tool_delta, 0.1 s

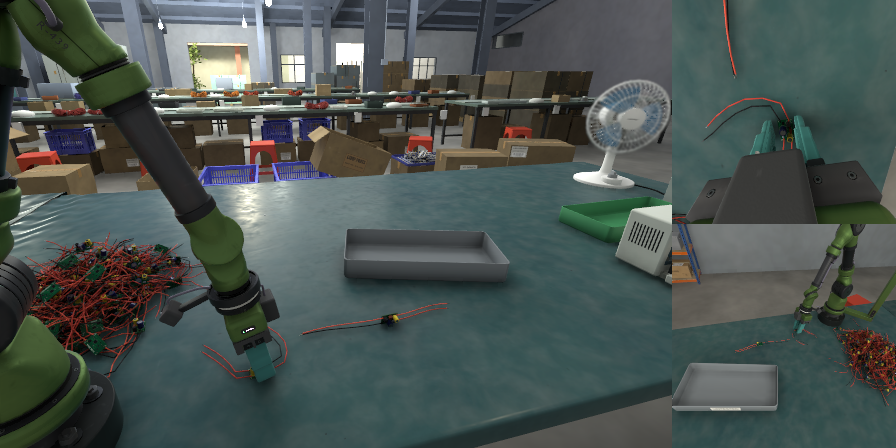R -116 408 409, 16 98 7, 40 0 -92, 30. Camera 1175, 0 40 92, 100 0 0

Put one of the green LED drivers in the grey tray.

R500500500500500500480
